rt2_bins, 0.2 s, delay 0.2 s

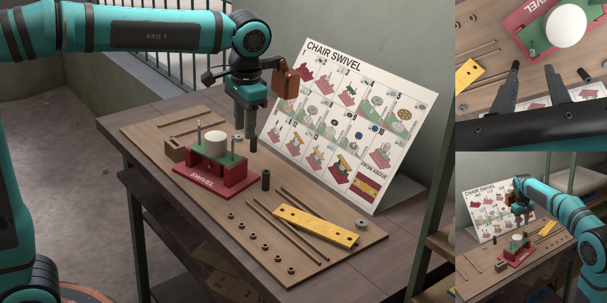R 547 -209 160, 1 0 -100, 25 97 1, 38. Camera -212 -989 757, 57 63 -52, 74 -67 0

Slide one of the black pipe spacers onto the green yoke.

0 130 120 109 128 129 127 181
